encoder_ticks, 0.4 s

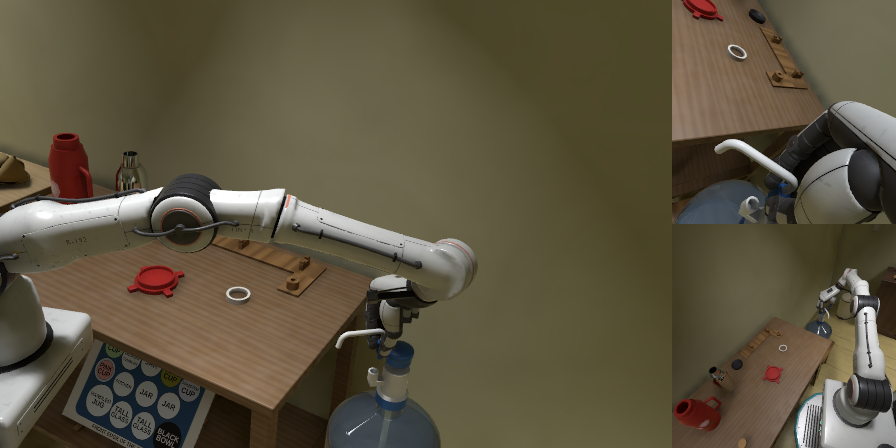R joints 86 64 39 -1 111 -148, 227 -672 123, 1 1 -100, 93 38 1, 7, tips 22 51 176, 34 77 178, 9 82 178, -14 61 80, -31 59 72. Torso joints 524. Base. Camera -750 -604 877, 89 4 -46, 10 -99 10
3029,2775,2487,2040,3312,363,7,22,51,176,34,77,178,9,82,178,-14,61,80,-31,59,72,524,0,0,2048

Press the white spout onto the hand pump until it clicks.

3034,2741,2569,2082,3242,367,0,25,85,162,30,60,171,8,64,170,-15,61,79,-30,59,73,524,0,0,2048
